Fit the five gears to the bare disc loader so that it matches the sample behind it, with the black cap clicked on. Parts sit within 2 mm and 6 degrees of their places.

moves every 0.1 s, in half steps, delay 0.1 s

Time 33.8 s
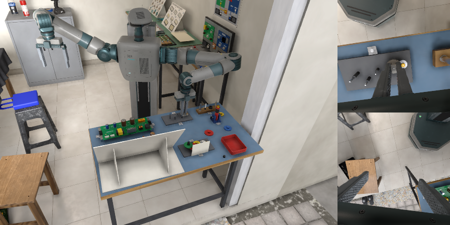C537 R339670583500600500600500495128e305621659 L533748577499600500593501536029e610666611

hold
L507490503
L508464502
L519434493
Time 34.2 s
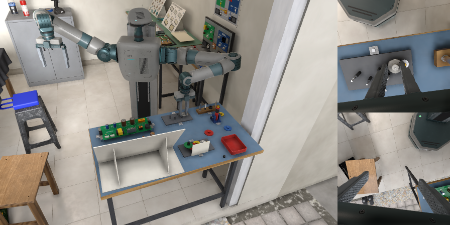C537 R339670583500600500600500495128e305621659 L533748577499600500593501536031e610666613

L539414472
L562420452
L586440434
L600462427e513504533
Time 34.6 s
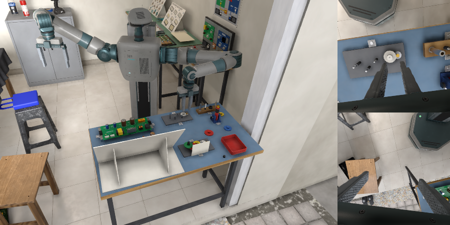C537 R339670583500600500600500495128e305621659 L541734571500600500593500536033e613664619

L611482428e513508530
L615492432
L621498439
L626500448
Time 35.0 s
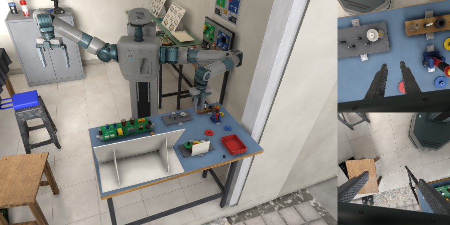C537 R339670583500600500600500495128e305621659 L560731558499600501593501536033e615666624

L630502457
L633504465
L632512471
L628526480
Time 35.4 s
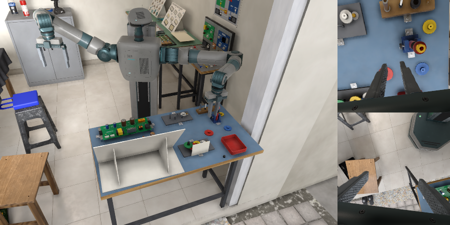C537 R339670583500600500600500495128e305621659 L583731551499600501593501535033e617670629

L617546486
L595558491e503510512
L560564495
L531552499
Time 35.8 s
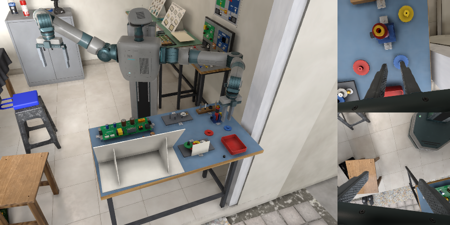C537 R339670583500600500600500495128e305621659 L602739548499600501593501536033e618672631

L511532501
hold
L499502502
hold
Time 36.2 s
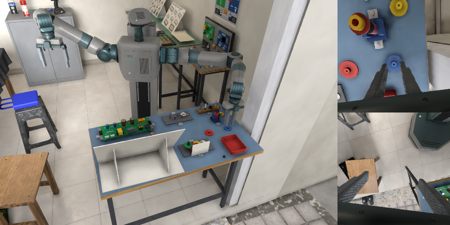C537 R339670583500600500600500495128e305621659 L604745548500600500593500535033e618673632

hold
L499512502
L501526503
L501534503
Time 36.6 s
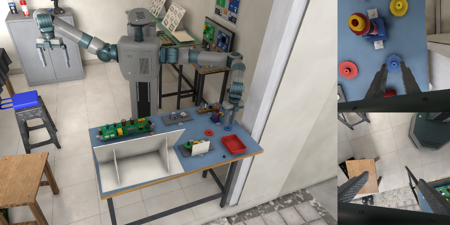C537 R339670583500600500600500495128e305621659 L604746548500600500593500536033e618674632

L501528503
L499518502
hold
hold
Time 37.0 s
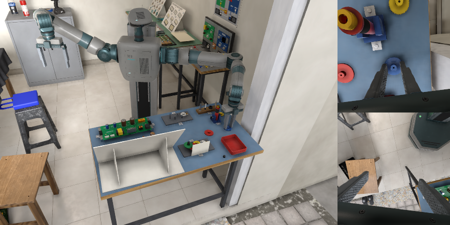C537 R339670583500600500600500495128e305621659 L605751548500600500593500536033e618674631

hold
L499498502500500500468
hold
hold
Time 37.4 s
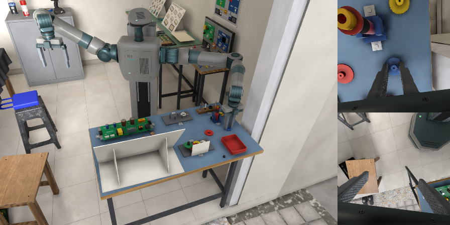C537 R339670583500600500600500495128e305621659 L605751548500600500593500536014e618674631

hold
L499494502
L497470501
L492442503
L473416510
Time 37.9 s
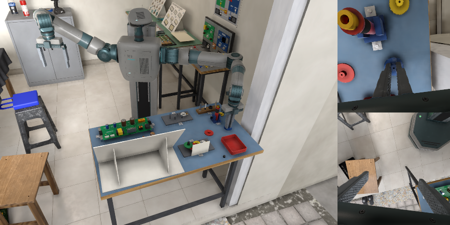C537 R339670583500600500600500495128e305621659 L604747548500600500593500536014e618674632

L448408518
L419418527
L399440533
L384464537
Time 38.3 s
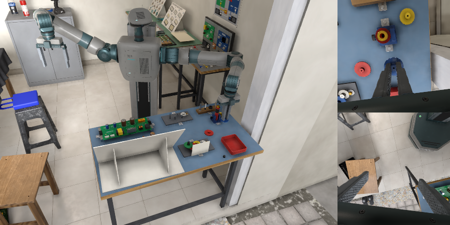C537 R339670583500600500600500495128e305621659 L592733551501600499593499536014e618672632

L379480538e493480481
L376490539
L376494539
L374498539
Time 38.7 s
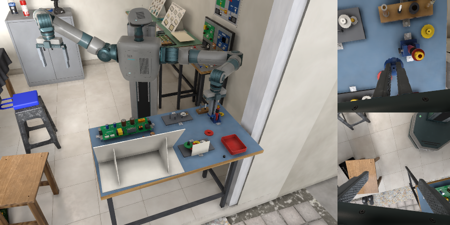C537 R339670583500600500600500495128e305621659 L571731558501600500593499536014e617669629

L374500539
L374504539e477466445
L374508539
L378516540
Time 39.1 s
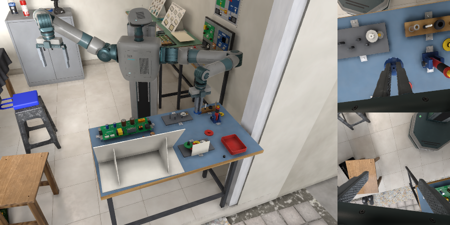C537 R339670583500600500600500495128e305621659 L550731564501600500593499536014e613664620

L383526538
L409542530
L437552522
L468548512e487506472
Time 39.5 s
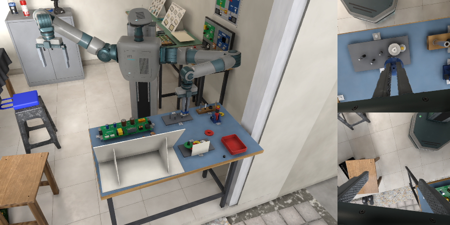C537 R339670583500600500600500495128e305621659 L533737569501600500593499536014e607661608

L486534507
hold
hold
hold
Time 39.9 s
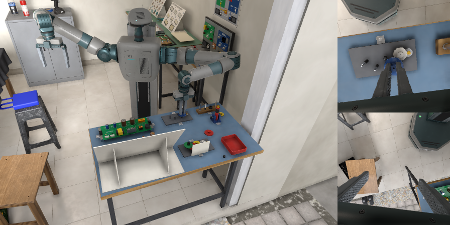C537 R339670583500600500600500495128e305621659 L531742570500600500593500536014e606662607

hold
L501500503
L501504503
L501506503
L501510503
L501512503
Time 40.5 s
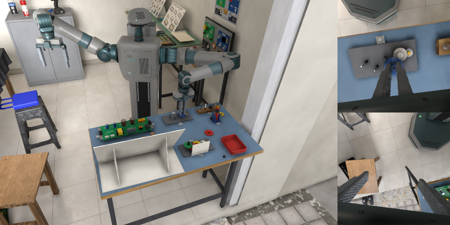C537 R339670583500600500600500495128e305621659 L531743570500600500593500536014e606662606

L501512503
L500512500
L500512500
L500512500
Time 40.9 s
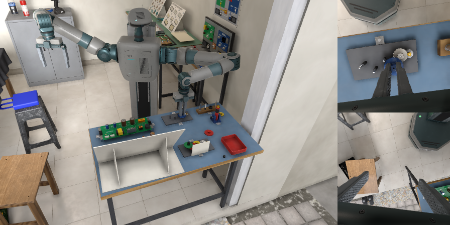C537 R339670583500600500600500495128e305621659 L531745570500600500593500536014e606663606

L501510503
hold
hold
hold
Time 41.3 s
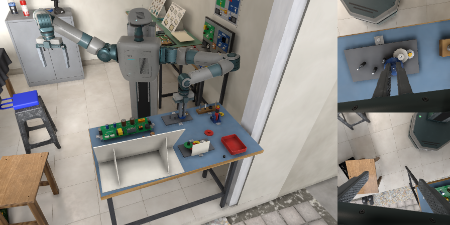C537 R339670583500600500600500495128e305621659 L531747570500600500593500536014e606664606

L499500502500500500519
hold
hold
hold
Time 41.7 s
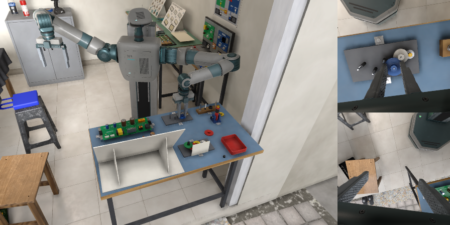C537 R339670583500600500600500495128e305621659 L531747570500600500593500536033e606664606

L502486501
L502460501
L515432505
L540414510500502500500
L569416517e538494579
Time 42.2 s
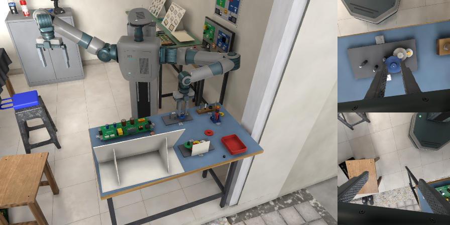C537 R339670583500600500600500495128e305621659 L533740570500600500594500535033e608662610

L596434522500504500500
L614458526500504500500
L623476529500504500500
L628490528501504498500
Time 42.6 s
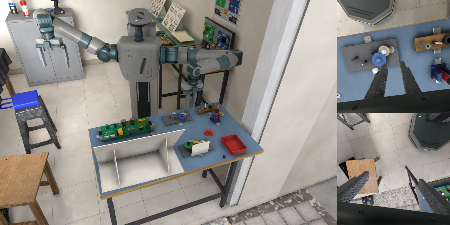C537 R339670583500600500600500495128e305621659 L549729573499600500594501533033e617668629

L628496528501504498500
L628500528501504498500
L630504529501504498500
L628510528502504496500
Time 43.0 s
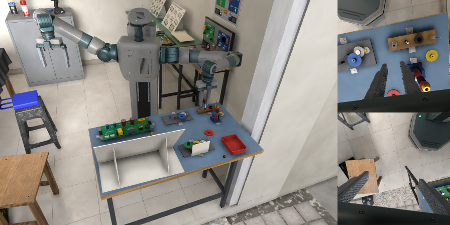C537 R339670583500600500600500495128e305621659 L571728578499600500595501531033e621679648

L625522529502504496500e502558576
L615540527500504496500
L596562520499504497500
L572574516
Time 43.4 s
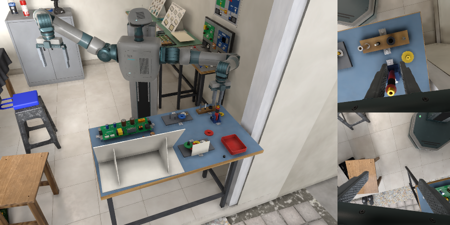C537 R339670583500600500600500495128e305621659 L592733583499600500596501528033e621688661

L541572510
L519554507499502497500
L505530503
hold
